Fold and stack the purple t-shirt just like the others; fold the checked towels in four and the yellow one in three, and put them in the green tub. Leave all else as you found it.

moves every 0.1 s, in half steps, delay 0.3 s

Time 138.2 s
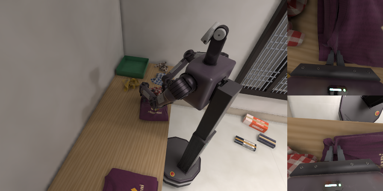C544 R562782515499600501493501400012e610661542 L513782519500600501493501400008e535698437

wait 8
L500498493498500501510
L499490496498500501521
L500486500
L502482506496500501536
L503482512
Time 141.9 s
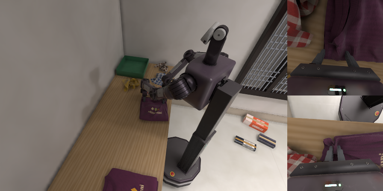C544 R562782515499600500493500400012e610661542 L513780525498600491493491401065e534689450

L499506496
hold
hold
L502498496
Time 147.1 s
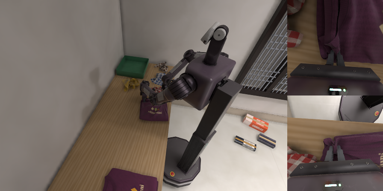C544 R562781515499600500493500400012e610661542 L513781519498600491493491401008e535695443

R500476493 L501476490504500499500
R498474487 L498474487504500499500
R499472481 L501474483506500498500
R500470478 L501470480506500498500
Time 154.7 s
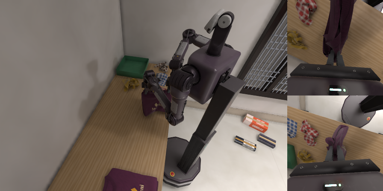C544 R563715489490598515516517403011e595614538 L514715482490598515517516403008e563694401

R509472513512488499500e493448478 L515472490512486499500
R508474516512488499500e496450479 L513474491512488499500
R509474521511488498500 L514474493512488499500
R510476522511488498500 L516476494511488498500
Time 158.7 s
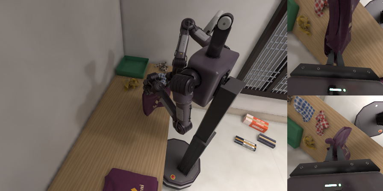C544 R556703485483594529546534418011e577594517 L512703460483594529546534418007e571692377

B478544572
B476546575
B475547577
B475547579
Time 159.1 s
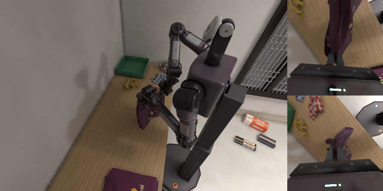C544 R539703455478594526561534428011e553594490 L501703422478594526561534428007e576692351

B475547579
B476547577
B477546574
B478543571
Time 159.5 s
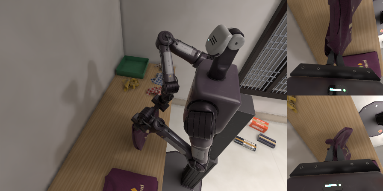C544 R528703413473594520576534445011e533594452 L499703373472594520576534445007e588692322

B479540566
B482537560
B484533553
B486528545
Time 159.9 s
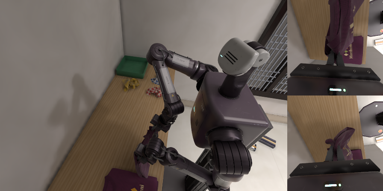C544 R526703373469594513587534463010e523594413 L507703327469594513587534464007e605692299

B489522537
B492517528
B495511518
B498505508
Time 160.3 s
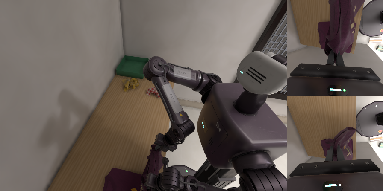C544 R531703346467594508591534477010e521594388 L519703298467594508591534478007e619692286

hold
hold
hold
hold
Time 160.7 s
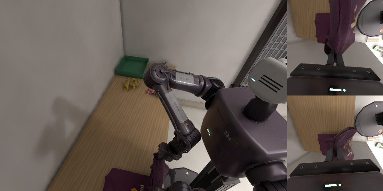C544 R533703339467594507592534482010e521594382 L523703289467594507592534482007e622692283

hold
hold
hold
hold
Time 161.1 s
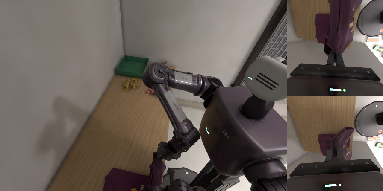C544 R532703340467594506592534482010e521594381 L523703290467594506592534482007e622692283

hold
hold
hold
hold
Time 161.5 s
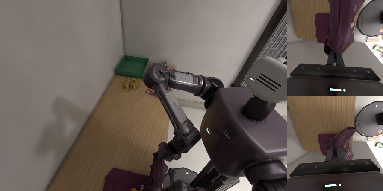C544 R532703339467594507592534482010e521594381 L523703290467594506592534482007e622692283

hold
hold
hold
hold
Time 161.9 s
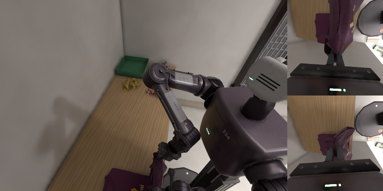C544 R532703339467594507592534482010e521594381 L523703290467594506592534482007e622692283

hold
hold
hold
hold
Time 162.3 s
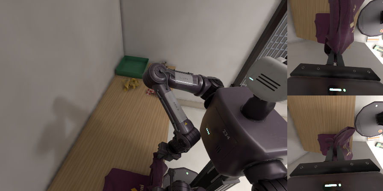C544 R532703339467594507592534482010e521594381 L523703290467594506592534482007e622692283

hold
hold
hold
hold
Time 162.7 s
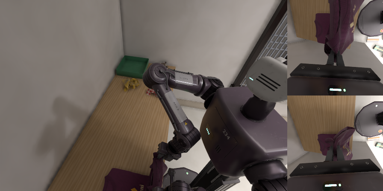C544 R532703339467594507592534482010e521594381 L523703290467594506592534482007e622692283

hold
hold
hold
hold
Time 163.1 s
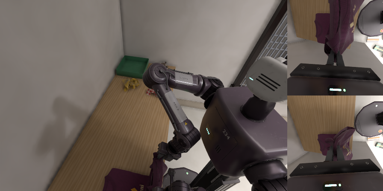C544 R532703339467594507592534482010e521594381 L523703290467594506592534482007e622692283

hold
hold
hold
hold
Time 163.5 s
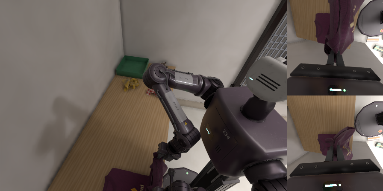C544 R532703339467594507592534482010e521594381 L523703290467594506592534482007e622692283

hold
hold
hold
hold
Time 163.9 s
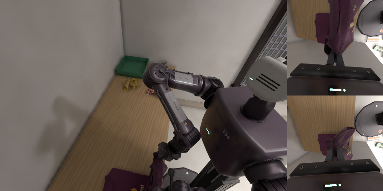C544 R532703339467594507592534482010e521594381 L523703290467594506592534482007e622692283

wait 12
R503498497 L502498496
R504498491 L501498492
R503500482e506488479 L502500484
R503500476e514478467 L503500476
R504500469e514484467 L504500469
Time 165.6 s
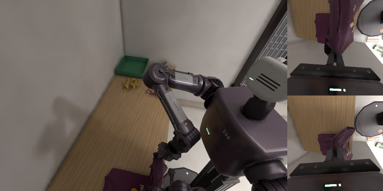C544 R533703339467594507592534482010e521594380 L523703289467594506592534482007e622692284

R505500467 L503500467
R504502469 L500500468500500500500
R502502473 L499502471
R501504477500502500500 L500504478
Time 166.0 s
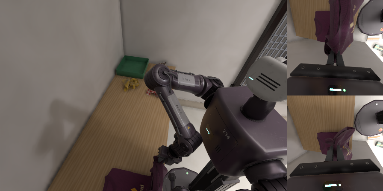C544 R533703332467594507592534482010e524591373 L523703283467594507592534482007e622692289

R502504479 L501504481e494500504
R503504486 L502504486499500502500e494500498
R504504491 L502504490e497502497
R502508496 L502508496e497500497
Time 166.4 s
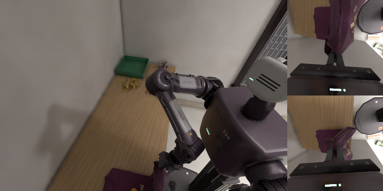C544 R533704326467594507592534481010e524593368 L523704277467594507592534482007e621692293

R500512500 L500512500e499500497
R499520502 L499520502e503498499
R498528504e491530496 L498526504e506498500
R498532504e490534498 L498530504500502500500e506498496
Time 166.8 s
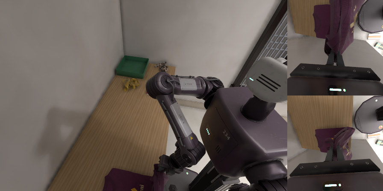C544 R533706324467594507592534481010e524595366 L522706275466594507592535481007e621692293

R496532505 L497532503
R494530504 L494532504
R492530503 L492530503
R489528506 L490528504
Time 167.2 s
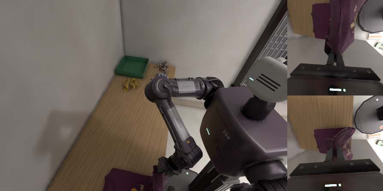C544 R532713324467594507592534481010e523601365 L521712275466594507592534480007e623691293

R486528507 L485526505
R483528506e492526510 L482528508
R478528506e490530513 L477528508
R475528507e488536519 L474528507
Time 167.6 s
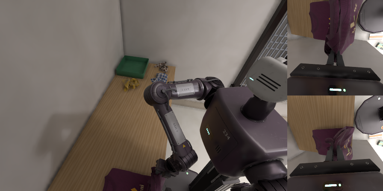C544 R529719325467594507592534481010e522605365 L519720276467594507592534480007e622691293

R473530508e487538527 L474528507
R469530511e490530524 L470528509
R468528511 L468528511
R464528509 L464528509
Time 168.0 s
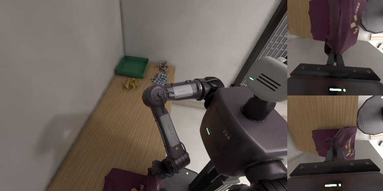C544 R524726326467594507592534481010e519613369 L513726277467594507592534480007e618692292

R464528509 L464528509
R467524508e494524519 L467524508e478504495
R470520509e494532526 L471520508e468502494
R480514507e495526524 L478514506
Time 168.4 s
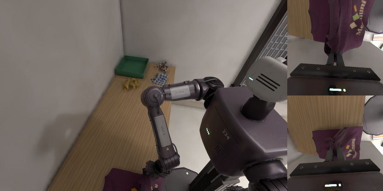C544 R516733328467594507592534481010e518617372 L505733279467594507592534480007e612693290

R487508505e498518516 L487508505
Re498510510
hold
hold
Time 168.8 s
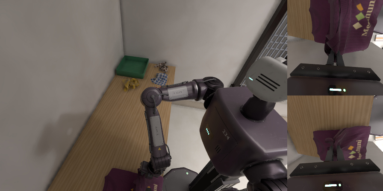C544 R509738329467594507592534481010e517622377 L499738280467594507592534480007e607694289

R502498501
hold
hold
L501498503
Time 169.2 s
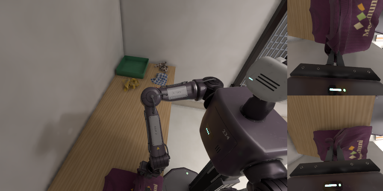C544 R509738329467594507592534481010e517623378 L499738280466594507592534480007e607694289

R503500503 L500498504
L501498503
hold
hold
hold
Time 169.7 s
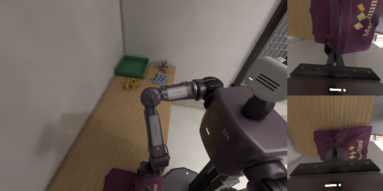C544 R509738329467594507592534481010e517623378 L498738281466594507592534480007e607694289

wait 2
R497498501 L499498502
R492498503 L495498502
R485498505 L486498503
R479498504501500503500 L479498504
R474498505e497506512 L474498505
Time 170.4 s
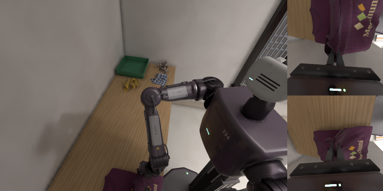C544 R508738330467594507592534481010e517623378 L498738281466594507592534480007e606694289

R472498504e498516521 L470498505501498503500
R472498506e497514523 L470498505
R471498508e499506513 L472498506499500502500
R471500508499500502500e498494504 L472498506
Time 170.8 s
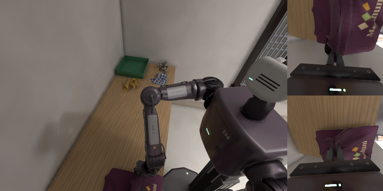C544 R502738330466594508592535481010e517624381 L492738281466594507592535481007e601694288

R472498506e500494500 L474498507
R474498505e501502503 L474498507501500503500
R474500505501498503500 L474498505
R475508507e501518509 L475506507501500503500
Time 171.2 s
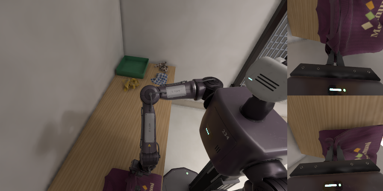C544 R495738332465594507591535480010e516624383 L485738283465594507592535481007e594694287

R475514507501500503500e502532512 L475514507
R475522509e502528505 L475522507501500503500
R475530507500500504500 L474528507500498504500
R476534505e505532498 L476534505
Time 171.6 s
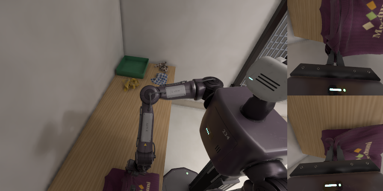C544 R489740333464593508591537481010e517628385 L479740284464593508591537481007e589692288

R479536504e507542503 L478536506
R478538506501500503500 L478538506500500504500
R478538506500500504500 L478538506
R481536505e509534493 L479534504e469490485
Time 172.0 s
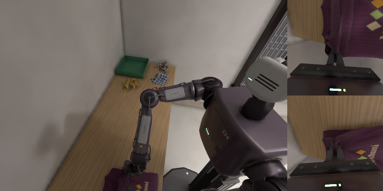C544 R483748334463592508590538481010e518635385 L473748285463592508591538482007e584691288

R481532505e512538498 L481532503501500503500e468490483
R481528505501500503500 L483528504
R483524506500500504500 L483524504501500503500
R485522505 L483520504
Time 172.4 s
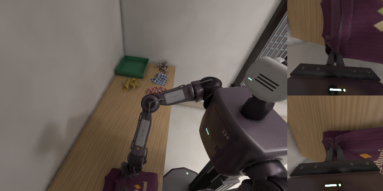C544 R478756335461592509590540481010e520642384 L467756286461592508590540481007e579690286

R485518505 L486518503498500504500
R488514504499500502500 L490516504
R492512503 L492512503501500503500
R497508503501500503500e509520499 L495506502
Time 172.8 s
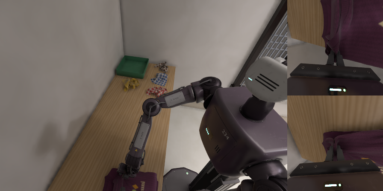C544 R474762336460591509589541481010e522646381 L463762287459591509589542481007e574687286

R499504502e508520501 L497502501
R498502504
hold
hold
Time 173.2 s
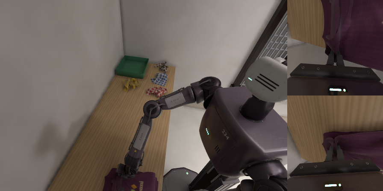C544 R472764336458591509589542481010e523650382 L461764287458590509589543481007e571686285

hold
hold
hold
R502496501 L503498499
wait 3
R504498502 L504498500
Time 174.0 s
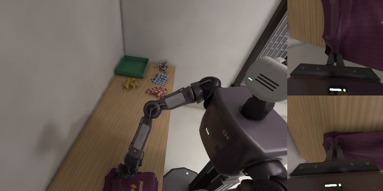C544 R472764336458591509589543481010e523650382 L461764287458590509589543481007e571686285

R506498500 L507498499 B502499500
R510498497 L510498497 B503498499
R510498496 L512498496 B505498499
R515498495500498500500 L515498495 B506497499
R517498494 L518498492500498500500 B508496499
